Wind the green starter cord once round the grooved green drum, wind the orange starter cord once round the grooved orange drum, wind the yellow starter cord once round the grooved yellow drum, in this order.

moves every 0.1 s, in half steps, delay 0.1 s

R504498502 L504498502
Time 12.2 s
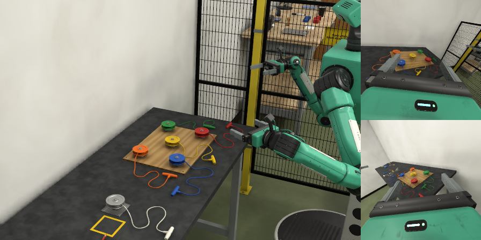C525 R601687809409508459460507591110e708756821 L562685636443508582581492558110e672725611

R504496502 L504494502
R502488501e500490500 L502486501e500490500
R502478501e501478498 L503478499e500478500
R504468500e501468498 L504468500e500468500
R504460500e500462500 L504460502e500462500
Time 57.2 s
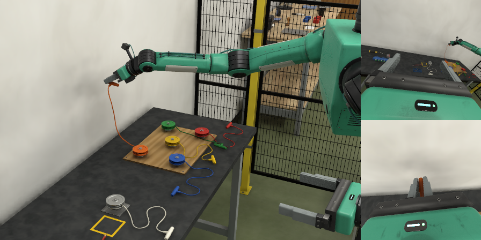C525 R423665693418550527531500595013e561641687 L558628443416508554553492584110e670668462

R487546402500486500500
R491548402500488500500
R495550404500488500500
R499552405500488500500
R501552404499486502500
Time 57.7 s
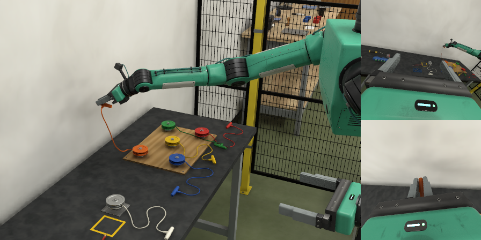C525 R419679666415550517520500598013e557645672 L558628443416508554553492584110e670668462

R505548401499486502500
R509546401500486500500
R516550404499488497500
R525554410499488497500
R539558419499488497500
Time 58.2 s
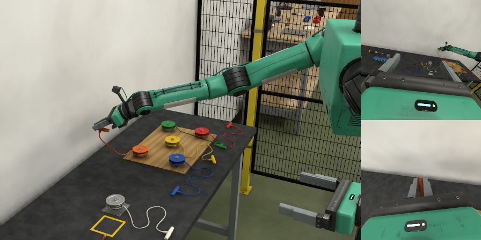C525 R421693639414551506507500600013e557650658 L558628443416508554553492584110e670668462

R556562433500490496500
R580548453499492493500
R600528468498492490500
R611514486499494488500e560562571
R615508499501496487500e561552569
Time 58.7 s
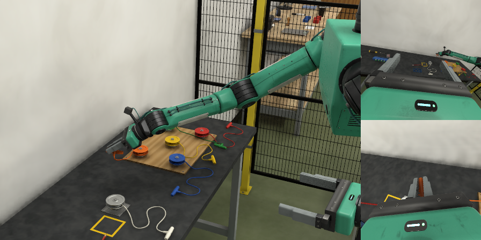C525 R440706624417556499499500600013e570666669 L558628443416508554553492584110e670668462

R614506509501498487500e559542568
R611504517499498488500e558534565
R609504527500500491500
R606504537501502494500
R604504546500504496500
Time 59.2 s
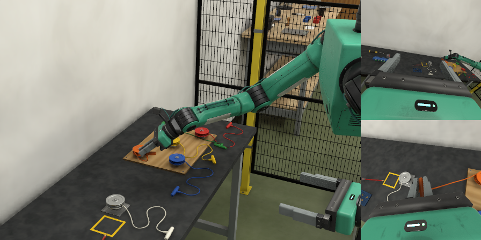C525 R467708627423563498498500600013e584675684 L558628443416508554553492584110e670668462

R601502554500506496500
R597500563500510496500
R592500569499512497500
R583496579501514498500e575500558
R575492586501516498500e571494556
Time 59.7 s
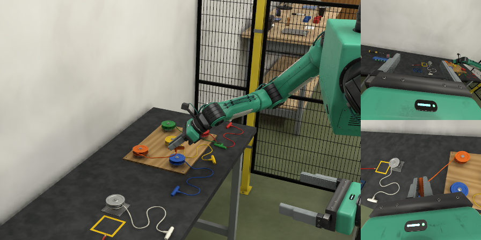C525 R494708641425566503505501600013e604678702 L558628443416508554553492584110e670668462

R567488596501518498500e566484558
R560488601501522498500
R553488607500524500500
R548490609500526500500
R541496610499528497500
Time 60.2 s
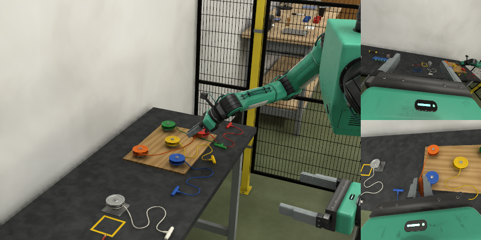C525 R513706669428567518525500597013e625671720 L558628443416508554553492584110e670668462

R534506610499530497500
R520532597501526498500
R509560574501520498500
R507580538499512497500e514524482
R512588503499508497500
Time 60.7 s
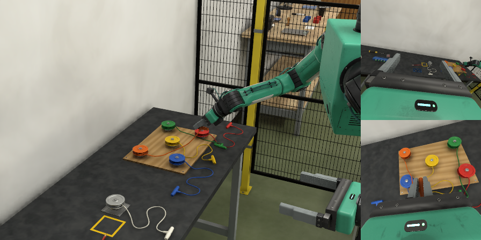C525 R519715693435568533546500589013e633670724 L558628443416508554553492584110e670668462

R517576468499506497500
R516560444499504497500
R509548436
R500544436498502499500
R497544448
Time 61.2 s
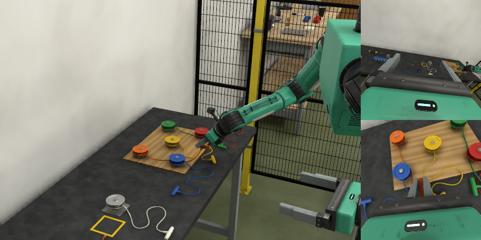C525 R522732684438570535549500587013e633679715 L558628443416508554553492584110e670668462

R500540461
R507538475500500500500
R512536483
R511532490
R508526492
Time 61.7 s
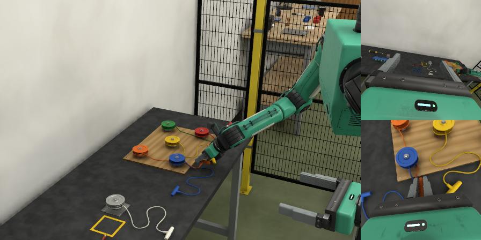C525 R522744673438571535550500587013e631686705 L558628443416508554553492584110e670668462

R504524495
R504520495
R504512500
R504502502
hold
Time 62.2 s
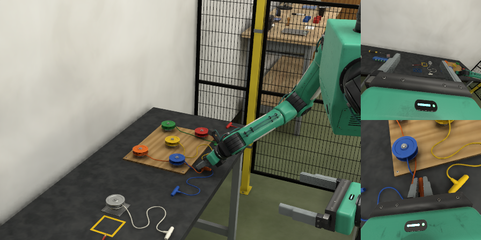C525 R523750672438570535550500587013e631687703 L558628443416508554553492584110e670668462

hold
R501500503500502500521
hold
R502498501500500500500
hold
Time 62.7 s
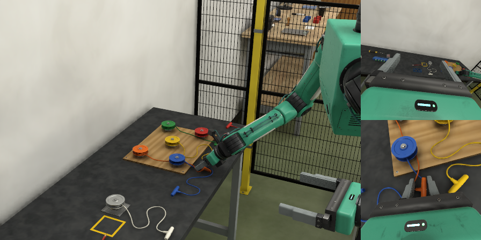C525 R523750672439571536550500586034e631687703 L558628443416508554553492584110e670668462

R504494502
R506472501500502500500
R509450500500506500500
R513442501500518500500
R516446503500530500503
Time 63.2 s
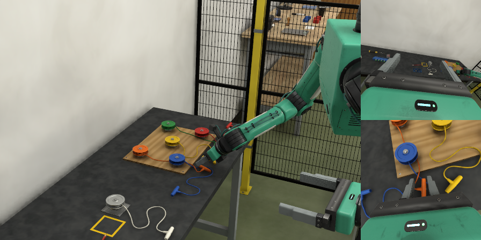C525 R524741672441571539556500583034e631687704 L558628443416508554553492584110e670668462

R515456505500534500500
R515464505500536500500
R516466507500538500500
R516470507501538498500
R518472508501536498500e487518459
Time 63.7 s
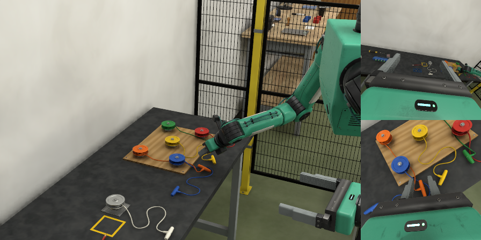C525 R528731673458571556580500560037e628691695 L558628443416508554553492584110e670668462

R523474508502536501500
R528478510502536501500
R532482512500536500503
R535496515500536500500
R538510519500536500500
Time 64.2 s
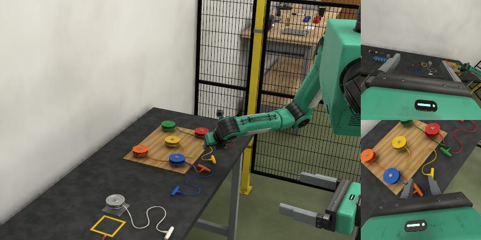C525 R536726676479571567595501530040e627695687 L558628443416508554553492584110e670668462

R536526518501530498500
R528532515501520498500
R516522509502510501500
hold
R504500502
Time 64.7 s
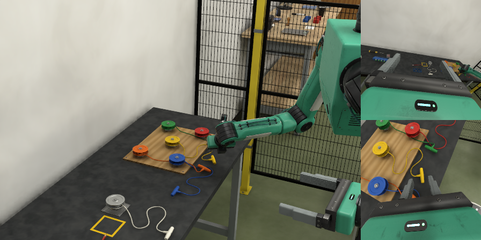C525 R541732679490570570599500514040e629696684 L558628443416508554553492584110e670668462

hold
hold
hold
R499518517498502499500
R499538532498504499500
R501548533500504500500
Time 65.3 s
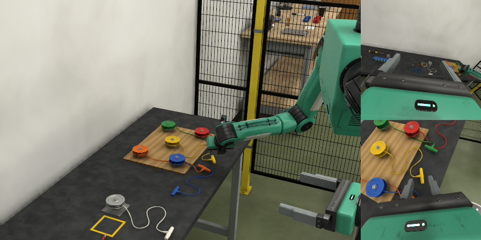C525 R541736682492571570599500512040e629696684 L558628443416508554553492584110e670668462

R501550527
R502544516499502502500
R501534507
R501526503500500500500
R501520503
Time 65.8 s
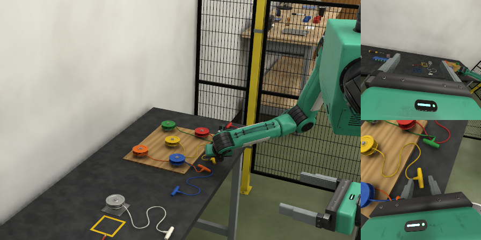C525 R541747686493571570599500511040e630697683 L558628443416508554553492584110e670668462

R501516503
R502514501
R502508501
hold
hold
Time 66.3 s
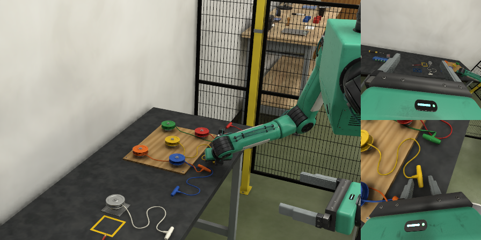C525 R541750686493571570599500511040e630697683 L558628443416508554553492584110e670668462

R502498501500500500460
hold
hold
hold
hold
hold
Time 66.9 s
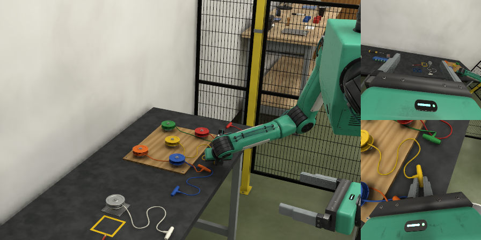C525 R541750686493571570599500511013e630697683 L558628443416508554553492584110e670668462

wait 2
R503470503
R503440503
R501414503500498500500
R502398505500496500500
R502390510500492500500
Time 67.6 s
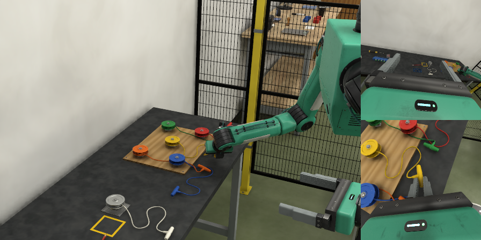C525 R541736686491571570599500512013e630695688 L558628443416508554553492584110e670668462

R501388512502486501500
R502388514502480501500
R503388517502478501500e497476547
R502390521502474501500e498472549
R502392521502470501500
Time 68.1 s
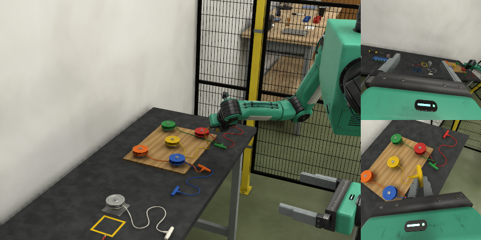C525 R541706689479570568596501528013e629689700 L558628443416508554553492584110e670669462

R502390525502468501500
R501390527502466501500
R502392529502466501500
R502394529501466503500e505452557
R502394534501468503500e509450554
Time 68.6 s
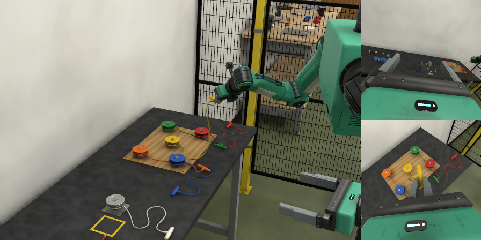C525 R541676696459569560582500557013e630676717 L558628443416508554553492584110e670669462

R503396537502470501500e509444554
R504396539502470501500e510440555
R506398544501474503500e515442550
R509404552501478503500e523442547
R514410561502482501500e540424557
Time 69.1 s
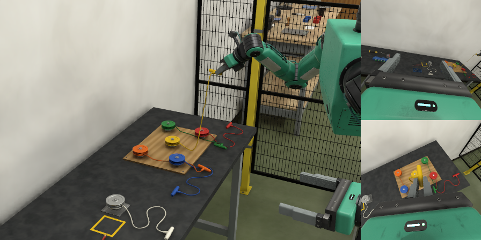C525 R542648706443567547564501577013e634660731 L558628443416508554553492584110e670668462

R523428576502486501500e571412558
R533450587e588438539
R543482594499506502500e583488506
R548510598499518502500e571526483
R549530601502524501500e563544471
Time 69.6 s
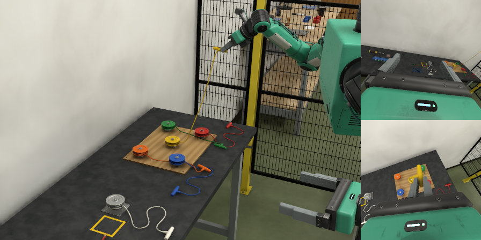C525 R550635728440567544560501580013e654651738 L558628443416508554553492584110e670668462

R550540599503526499500e558548464
R549546596502526501500e553546460
R548552594502524501500e550544461
R547558591502522501500e546540461
R546560588502520501500e541536461
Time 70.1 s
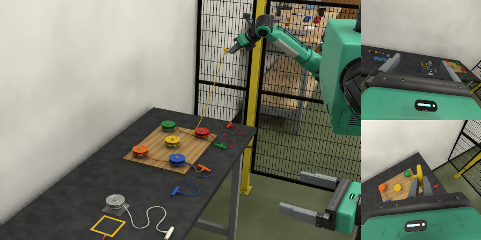C525 R563647754450566556575500566013e668662728 L558628443416508554553492584110e670669462

R543564585502520501500e537532462
R539570583502518501500e529528465
R534574581502516501500e523526469
R530578579502516501500e517524472
R527580578502514501500e508520477
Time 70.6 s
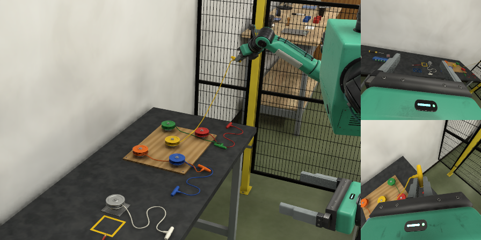C525 R573665778459565564585500553013e676669719 L558628443416508554553492584110e670669462

R519582576502512501500e501516483
R505580577502508501500e486512492
R489576578502506501500e470508504
R463562578504502502500e451502517
R438546575505498502500e433494527
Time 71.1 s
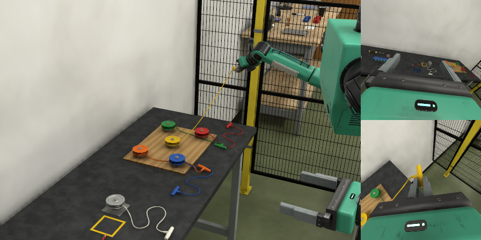C525 R574685799464564568589500546013e671671719 L558628443416508554553492584110e670668462

R420530567507494503500e421490530
R406518559509492504500e413488529
R397506548508490506500e405488526
R393494538508490506500e403484520
R391482524508488506500e403482516
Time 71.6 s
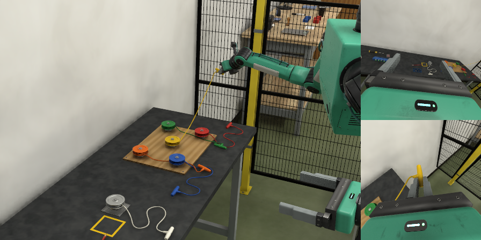C525 R551691817458558569585500552013e647668727 L558628443416508554553492584110e670668462

R390470512506488505500e404480510
R392458496505488502500e410480506
R394448481505486502500e418478503
R401440467505486504500e428480499
R407436458503486503500e437476498
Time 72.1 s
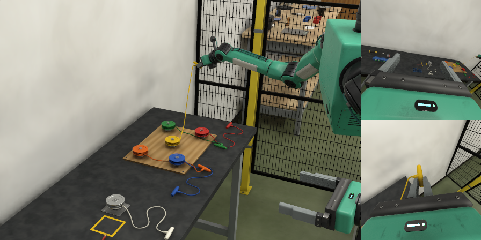C525 R522681818448553567579500561013e625662728 L558628443416508554553492584110e670668462

R415436449502486501500e452468509
R420438444502486501500e457468507
R425442438499486502500e452478498
R425444432499486502500e450486489
R427446428500486500500e447488485
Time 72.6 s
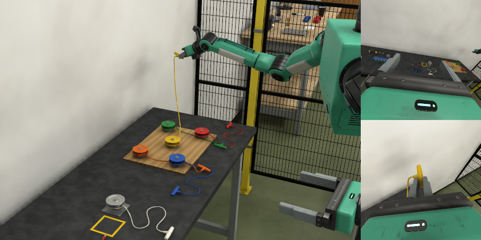C525 R501667806440552561572500570013e615656729 L558628443416508554553492584110e670668462

R430450425500486500500e449490482
R433454420500484500500
R433458415500484500500
R436466412500486500500e459486484
R438476409499484502500e465484489
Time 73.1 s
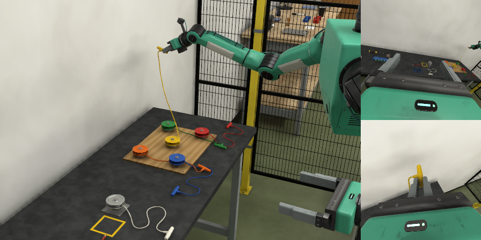C525 R479653782432552552561500580013e599652724 L558628443416508554553492584110e670668462

R441486406499484502500
R443498402500484500500
R446510401500484500500
R449520403500484500500
R451528404500484500500e468518459
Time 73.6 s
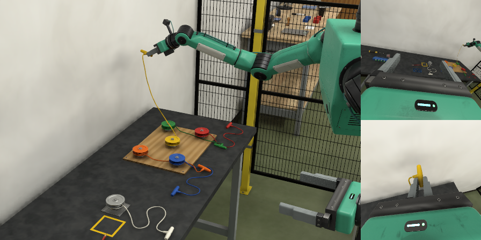C525 R464652759426552542550500587013e592652719 L558628443416508554553492584110e670668462

R454532403500486500500e467520457
R456534402499486502500e470518458
R458534402499484502500e473516457
R463536402500484500500
R464536403500486500500
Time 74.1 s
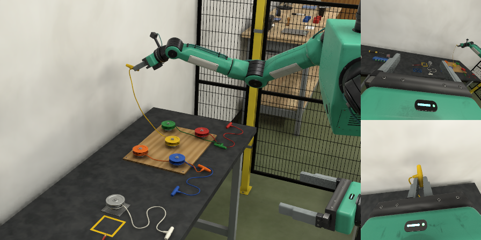C525 R450662729420552530535500594013e583658706 L558628443416508554553492584110e670668462

R469536407500486500500e478500475
R474532421499488502500e482498481
R489520456
R499508487
R504498502500498500500
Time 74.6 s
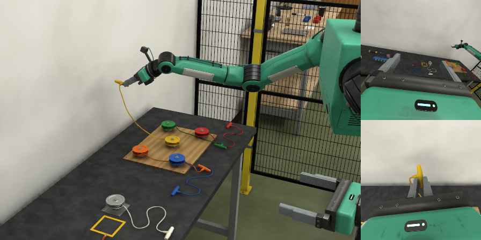C525 R442670710418552523527500596013e580659701 L558628443416508554553492584110e670668462

hold
hold
hold
hold
hold
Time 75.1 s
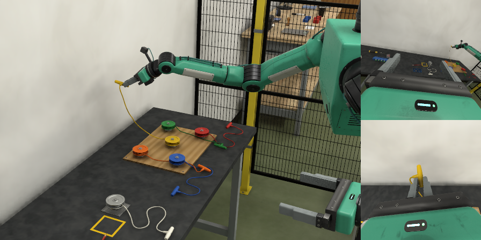C525 R442670710417552522526500597013e580658701 L558628443416508554553492584110e670668462

R504498502
hold
hold
R504498502
hold
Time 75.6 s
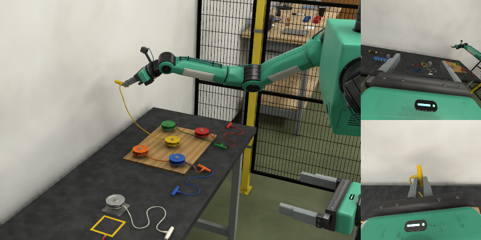C525 R443670710417552522526500597013e580658701 L558628443416508554553492584110e670668462

R498508479500498500500
R487524446500492500500
R480536417500488500500
R480540403500488500500
R482542398500486500500
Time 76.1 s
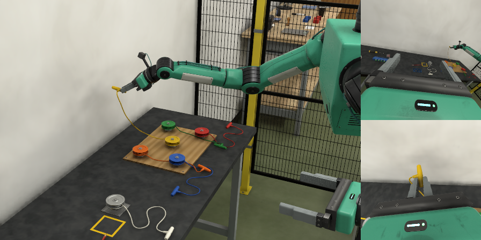C525 R439676697416552517520500598013e577661694 L558628443416508554553492584110e670668462

R487540398500484500500e485518450
R497544400498486499500
R506550402498486499500
R517552409500486500500e502514481
R528558412499488497500e510516487
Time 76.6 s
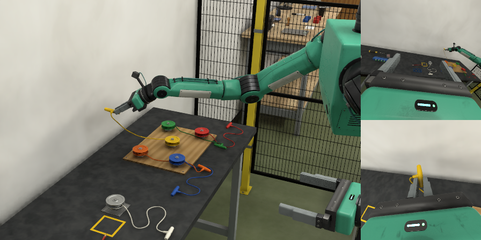C525 R437690669415553506507500600013e575666684 L558628443416508554553492584110e670668462

R547554418498488495500e522528490
R565544424499488493500e535538496
R582530434500488491500e545540507
R595516444500490491500
R603506456500492489500
